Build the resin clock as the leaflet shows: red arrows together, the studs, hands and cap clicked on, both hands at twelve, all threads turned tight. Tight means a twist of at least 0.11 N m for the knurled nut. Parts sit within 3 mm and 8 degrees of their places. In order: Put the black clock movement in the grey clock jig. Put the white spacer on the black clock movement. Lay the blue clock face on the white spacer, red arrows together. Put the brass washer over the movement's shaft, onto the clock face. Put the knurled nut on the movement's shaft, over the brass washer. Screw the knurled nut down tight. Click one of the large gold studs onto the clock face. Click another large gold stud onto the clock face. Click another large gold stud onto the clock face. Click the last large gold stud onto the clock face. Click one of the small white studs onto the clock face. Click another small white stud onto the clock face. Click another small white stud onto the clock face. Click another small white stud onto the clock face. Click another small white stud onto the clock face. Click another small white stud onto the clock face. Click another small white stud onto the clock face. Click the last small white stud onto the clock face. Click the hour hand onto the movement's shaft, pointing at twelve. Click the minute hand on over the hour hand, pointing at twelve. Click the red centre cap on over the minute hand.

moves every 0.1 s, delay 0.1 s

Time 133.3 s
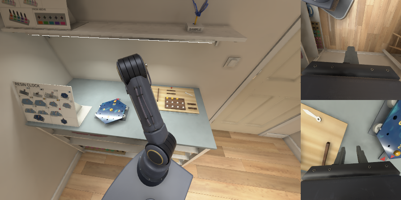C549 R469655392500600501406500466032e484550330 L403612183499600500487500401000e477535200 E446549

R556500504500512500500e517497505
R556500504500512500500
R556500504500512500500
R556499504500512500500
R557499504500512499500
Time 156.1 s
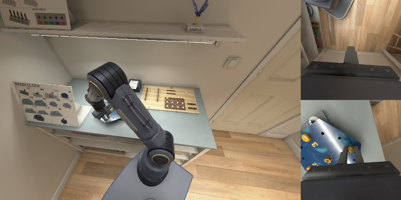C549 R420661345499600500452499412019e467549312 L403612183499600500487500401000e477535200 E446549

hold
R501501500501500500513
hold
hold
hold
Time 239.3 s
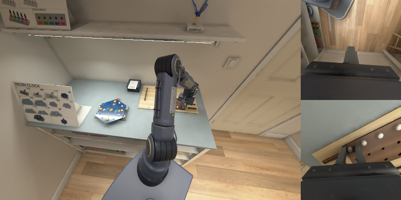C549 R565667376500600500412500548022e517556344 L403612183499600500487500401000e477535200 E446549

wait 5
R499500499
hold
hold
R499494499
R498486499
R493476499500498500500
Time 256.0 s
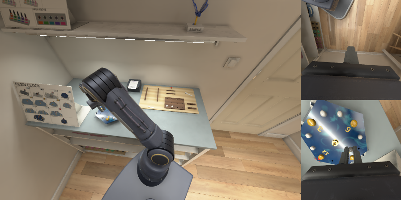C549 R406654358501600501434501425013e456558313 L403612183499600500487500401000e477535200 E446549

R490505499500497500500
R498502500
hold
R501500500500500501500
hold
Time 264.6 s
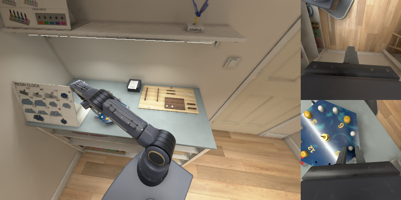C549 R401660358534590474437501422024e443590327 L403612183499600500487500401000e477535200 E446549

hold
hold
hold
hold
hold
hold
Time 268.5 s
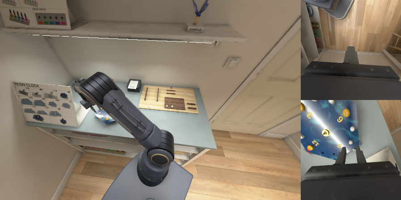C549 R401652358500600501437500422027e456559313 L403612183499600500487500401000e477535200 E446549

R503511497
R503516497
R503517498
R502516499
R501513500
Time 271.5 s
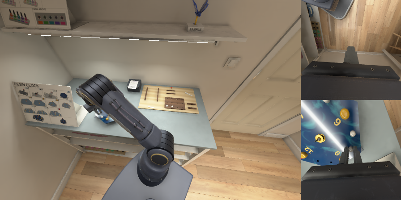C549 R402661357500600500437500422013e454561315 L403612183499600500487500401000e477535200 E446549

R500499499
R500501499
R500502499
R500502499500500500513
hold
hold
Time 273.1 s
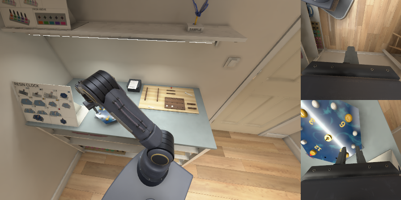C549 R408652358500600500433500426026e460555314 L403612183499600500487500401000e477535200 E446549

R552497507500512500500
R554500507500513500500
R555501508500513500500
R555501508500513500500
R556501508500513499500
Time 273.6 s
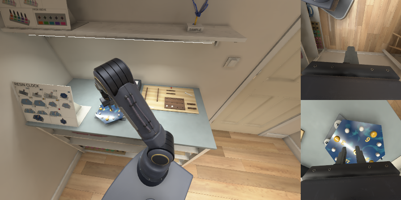C549 R436652363499600500418499443026e474545314 L403612183499600500487500401000e477535200 E446549

R556501507500513499500
R556501507500514500500
R555501508500513500500
R557502508500513500500
R557502508500513499500
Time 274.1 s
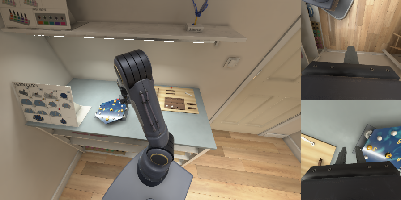C549 R463653367499600500407499463026e486541315 L403612183499600500487500401000e477535200 E446549

R555501507500513499500
R555501507500513500500
R555501507500514500500e519499504
R556501508500514500500e516500505
R555501508500513499500
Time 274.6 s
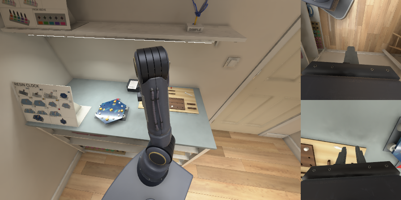C549 R492654371499600500401499487026e499539318 L403612183499600500487500401000e477535200 E446549

R554501508500513499500
R556502507500513500500
R555502507500513500500
R555501508500513500500
R553501508500513499500
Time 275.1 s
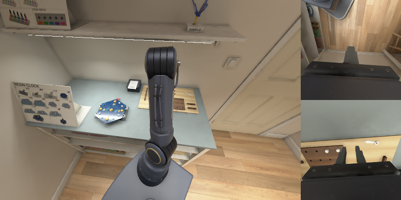C549 R525656376499600500401499514026e508541324 L403612183499600501487500401000e477535200 E446549

R550501507500512499500
R543501506500510500500
R529500503500507500500
R515500501
R505500500
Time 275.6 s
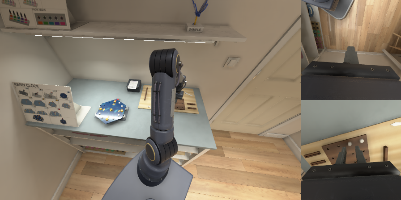C549 R543656379499600500404499529026e511545331 L403612183499600500487500401000e476535200 E446549

R501499500
hold
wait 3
R499499499
hold
R499500499
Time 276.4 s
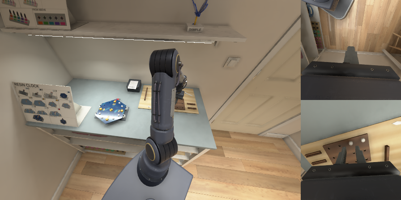C549 R544656379499600500404500529026e511545331 L403612183499600500487500401000e477535200 E446549

hold
hold
R500499499
R500502499500501500500
R499509499
R499515498501501500500
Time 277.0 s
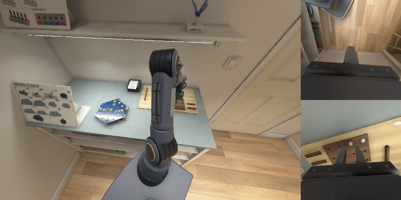C549 R544657379500600500405500530026e511545332 L403612183499600500487500401000e477535200 E446549

R499518499
R499517498
R500515499
R500510499
R500505499
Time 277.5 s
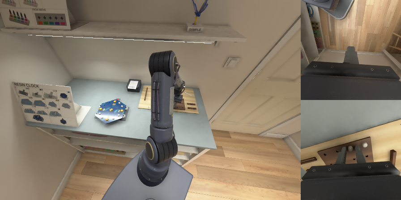C549 R543666379500600500405499531026e510549337 L403612183499600500487500401000e477535200 E446549

hold
hold
R499499500500500499474
hold
R500499499500500500500
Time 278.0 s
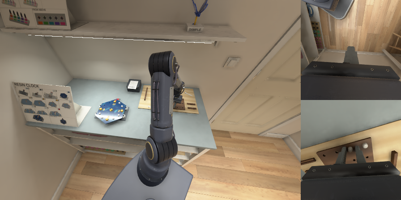C549 R543667379500600500405500531024e510550338 L403612183499600500487500401000e477535200 E446549

hold
hold
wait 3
R500493500
R499486500
R494477499500498500500
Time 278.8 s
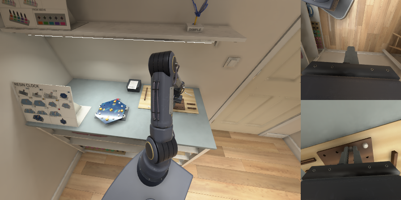C549 R543665379500600500405500531013e510549336 L403612183499600500487500401000e477535200 E446549

R485473499500496500500
R471479499500493500500e492486479
R457489499500490500500
R448496500500488500500
R445498500500487500500
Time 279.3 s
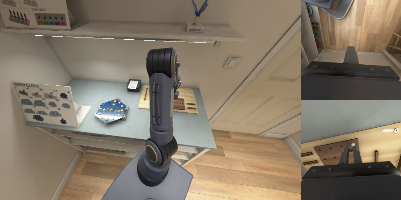C549 R531656379500600501402500521013e507543328 L403612183499600500487500401000e477535200 E446549

R445499499500486500500
R445499500500486500500
R445499500500487500500
R445498500500487501500
R445498500500486501500
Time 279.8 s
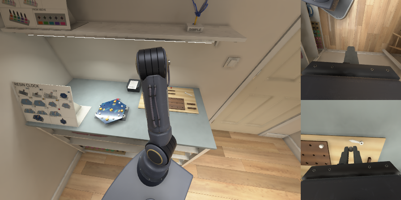C549 R502656379501600501400501496013e499542323 L403612183499600500487500401000e477535200 E446549

R445499499500486500500
R444499499500487500500e472507498
R446499500500487501500e472508499
R444499500500486501500e474509500
R445499500500486500500
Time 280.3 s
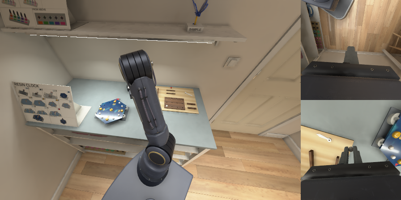C549 R472655379500600500404500471013e486544322 L403612183499600500487500401000e477535200 E446549

R445499499500487500500
R445499500500487501500
R445499500500486501500
R446499500500486501500
R446499500500487501500
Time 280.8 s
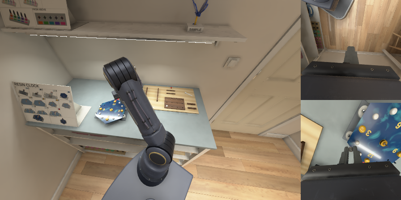C549 R441655379500600500415500447013e472551323 L403612183499600500487500401000e477535200 E446549

R447499500500487500500
R446499500500487500500
R448500500500487501500
R458502500500489501500
R468505500501492501500
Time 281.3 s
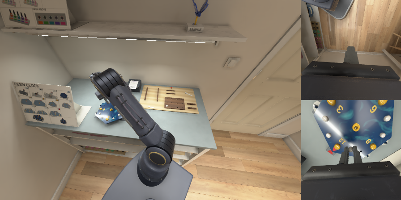C549 R413655379500600500430500428013e459563325 L403612183499600500487500401000e477535200 E446549

R483505500501496501500
R494503499
R500501500
R501500500500500500500
hold
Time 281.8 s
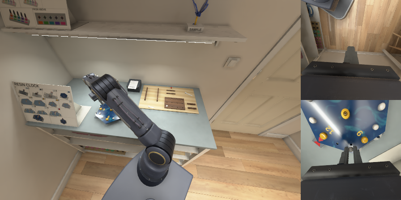C549 R403657379499600500436500423013e454569326 L403612183499600500487500401000e477535200 E446549

hold
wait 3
R502498499
hold
hold
R501500500
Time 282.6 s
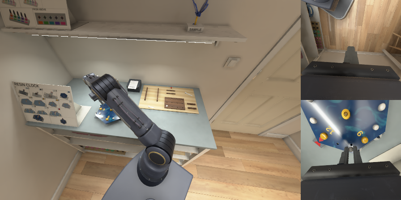C549 R404657379500600500436500423013e454569326 L403612183499600500487500401000e477535200 E446549

hold
R501501499
R501503497
R501506497
R501509498
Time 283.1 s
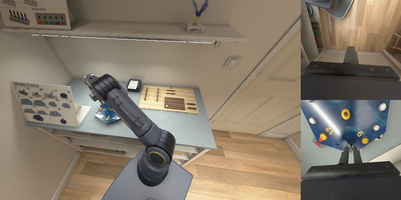C549 R404658379500600500436500423013e454569326 L403612183499600500487500401000e477535200 E446549

R502509498e495504498
R501505499
R501502499
hold
hold
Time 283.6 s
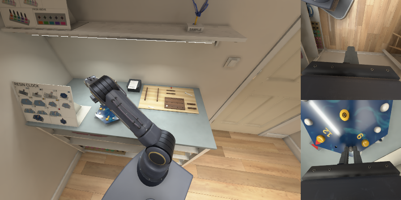C549 R404661378500600500436500423013e453570326 L403612183499600500487500401000e477535200 E446549

hold
R500501500
R500504500
R501507499
R501510499
hold
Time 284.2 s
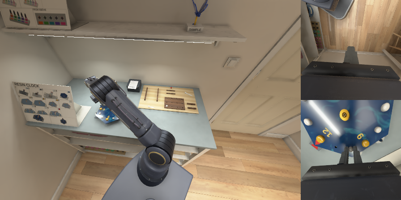C548 R404662379499600501436500423013e452571326 L403612183499600501487500401000e477535200 E446549

hold
R501504499
R501499499
R501497499
R501495499
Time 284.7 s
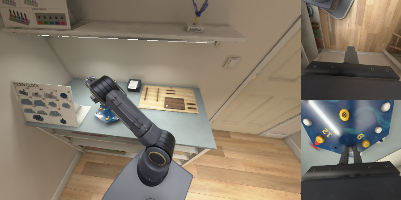C549 R404662378500600500436500423013e452571326 L403612183499600500487500401000e477535200 E446549

R501494499
hold
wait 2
R501499500
R501500500
R501501500
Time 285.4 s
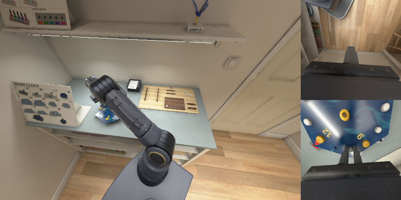C549 R404661378500600500436500423013e453570326 L403612183499600500487500401000e477535200 E446549

R500501499500500500513
hold
hold
hold
hold
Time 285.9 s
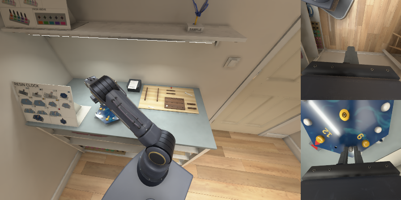C549 R404662378500600500436500423024e453571326 L403612183499600500487500401000e477535200 E446549

hold
R501498500
R502493500
R504488499
R513483499500503500500
R525482500500507500500
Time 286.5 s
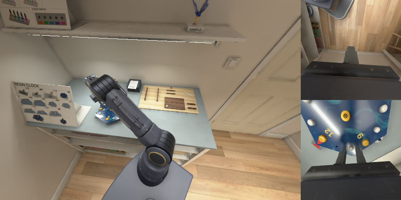C549 R405659378500600500436500423026e453569325 L403612183499600500487500401000e477535200 E446549

R540488500500510500500
R551495500500513500500
R556498500500515500500
R555500500500514500500
R556500500500514499500
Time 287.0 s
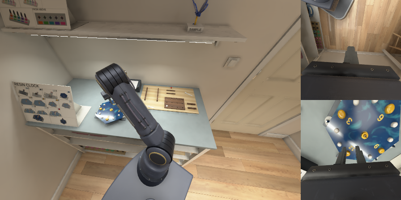C549 R428655379499600501420500439026e465556323 L403612183499600500487500401000e477535200 E446549

R556500499499514499500
R557500499499515500500e523485498
R556500500500515500500
R556499500500515500500
R556500500500514499500
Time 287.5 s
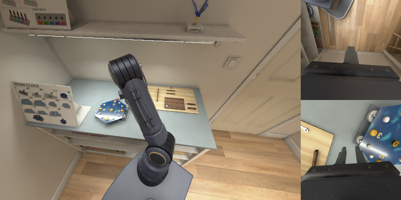C549 R458655379499600500407499463026e478547322 L403612183499600500487500401000e477535200 E446549

R557500500500514499500
R555500500500514500500
R557500500500515500500
R556500499500515499500
R556499499500515499500
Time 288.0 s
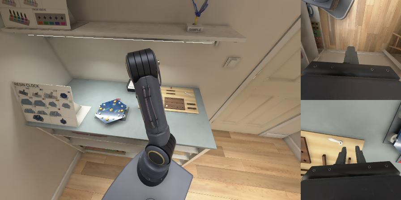C549 R488656380500600500401500489026e492543323 L403612183499600500487500401000e477535200 E446549

R556499500500514500500
R557500500500514500500
R556501500500515500500
R553500500500514500500
R550499500500513499500e509505509
